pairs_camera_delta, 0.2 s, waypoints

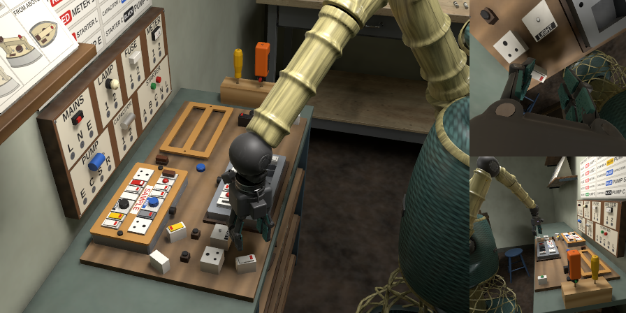R 35 176 1165, 1 79 62, 92 -26 31, 56. Camera 965, -1 -79 -62

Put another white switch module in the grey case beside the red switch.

position x=-5 y=+25 z=-22 rotation rx=-0.4 ry=+7.4 rz=+6.0
